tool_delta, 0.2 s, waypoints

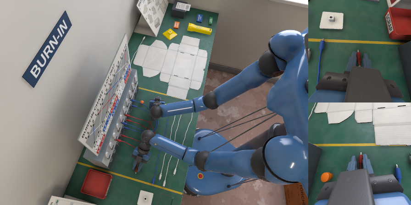R 49 1268 622, 6 70 71, 100 0 -8, 22. L -75 1267 173, -29 71 -64, -91 0 42, 22. Base. Camera 2066, 2 90 43, 100 -2 0

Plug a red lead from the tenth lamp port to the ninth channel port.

R500500500500500500500 L500500500500500500500
